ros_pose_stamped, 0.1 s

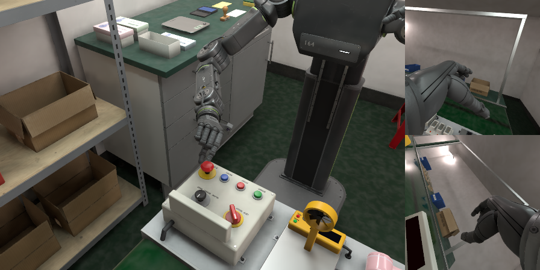R 714 -74 992, 83 22 -52, 29 63 72, 29, tips 12 11 105, 12 67 105, 5 36 62, -9 34 55, -18 33 50. L 519 206 1323, 69 -55 -46, -72 -59 -37, 81, tips 13 10 103, 18 -89 104, 3 -89 105, -11 -90 102, -24 -88 86. Camera 1158 242 1500, -63 -46 -63, -59 81 0
right_pose: {position: {x: 0.7143, y: -0.0736, z: 0.9917}, orientation: {x: 0.320, y: 0.810, z: 0.290, w: 0.396}}
right_gripper: {position: 0.0285}
right_thumb: {thumb_x: 0.0121, thumb_y: 0.0109, thumb_z: 0.1046}
right_index: {index_x: 0.0124, index_y: 0.0675, index_z: 0.1054}
right_middle: {middle_x: 0.0053, middle_y: 0.0365, middle_z: 0.0622}
right_ring: {ring_x: -0.0085, ring_y: 0.0339, ring_z: 0.0553}
right_little: {little_x: -0.0180, little_y: 0.0328, little_z: 0.0503}
left_pose: {position: {x: 0.5191, y: 0.2065, z: 1.3228}, orientation: {x: 0.729, y: -0.447, z: 0.514, w: 0.064}}
left_gripper: {position: 0.0806}
left_thumb: {thumb_x: 0.0126, thumb_y: 0.0103, thumb_z: 0.1033}
left_index: {index_x: 0.0178, index_y: -0.0890, index_z: 0.1043}
left_middle: {middle_x: 0.0033, middle_y: -0.0895, middle_z: 0.1053}
left_ring: {ring_x: -0.0106, ring_y: -0.0901, ring_z: 0.1021}
left_little: {little_x: -0.0237, little_y: -0.0879, little_z: 0.0857}

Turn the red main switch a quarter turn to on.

right_pose: {position: {x: 0.7313, y: -0.0279, z: 0.9643}, orientation: {x: 0.198, y: 0.858, z: 0.160, w: 0.447}}
right_gripper: {position: 0.0282}
right_thumb: {thumb_x: 0.0122, thumb_y: 0.0107, thumb_z: 0.1046}
right_index: {index_x: 0.0125, index_y: 0.0680, index_z: 0.1051}
right_middle: {middle_x: 0.0053, middle_y: 0.0365, middle_z: 0.0623}
right_little: {little_x: -0.0177, little_y: 0.0329, little_z: 0.0504}
left_pose: {position: {x: 0.5190, y: 0.2066, z: 1.3229}, orientation: {x: 0.728, y: -0.448, z: 0.515, w: 0.064}}
